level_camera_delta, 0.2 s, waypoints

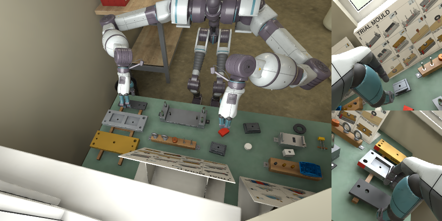R -305 855 690, 0 100 -1, -24 -1 -97, 66, tips 21 14 154, 33 101 155, 9 101 154. L 171 740 437, 0 100 0, 26 0 96, 15, tips 21 -31 153, 23 -79 155, 8 -54 93. Base. Camera 925, -9 82 57, 99 11 0

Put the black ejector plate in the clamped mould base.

R500500500500501500499t500500500i500501500m500500500 L520520500500500500496t500496500i501505499m500500500 B500500500
